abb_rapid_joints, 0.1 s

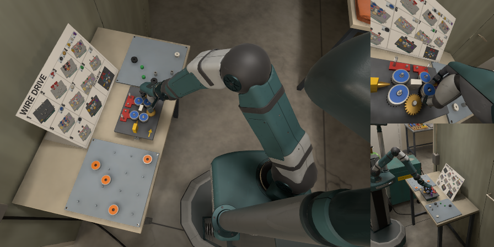R joints -49 40 112 -10 12, 415 440 950, -8 10 -99, 78 63 0, 21, tips 16 22 124, 15 72 125, 7 45 62. Torso joints 728. Base. Camera -61 329 1827, 39 -5 -92, -2 -100 5
MoveAbsJ [-48.8,39.6,112.3,-9.8,12.1], vmax, fine, tool0;
g_MoveTo 21.2;
Set_thumb [15.9,22.3,124.5];
Set_index [15.3,71.7,125.3];
Set_middle [6.7,45.3,62.4];
Set_torso [728.3];
Set_base [0.0,0.0,0.0];

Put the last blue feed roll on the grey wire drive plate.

MoveAbsJ [-48.8,39.5,112.4,-9.8,12.1], vmax, fine, tool0;
g_MoveTo 6.6;
Set_thumb [16.5,24.3,124.0];
Set_index [15.3,70.2,124.8];
Set_middle [6.7,44.9,62.7];
Set_base [-0.1,0.0,0.0];
